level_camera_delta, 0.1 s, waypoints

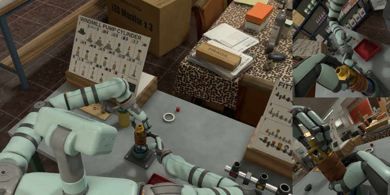R -35 1101 887, -92 22 33, 34 0 94, 43, tips 13 11 105, 21 67 106, 6 65 104. L -40 1025 888, 1 100 0, -89 1 46, 26, tips 14 -21 104, 19 -62 105, 5 -57 105. Base. Camera 1214, -1 69 72, 100 1 0

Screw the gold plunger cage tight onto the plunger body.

R500501499500498501505t500498500i500503500m500503500 L500498500500501500505t500503500i500497500m500498500 B500499500
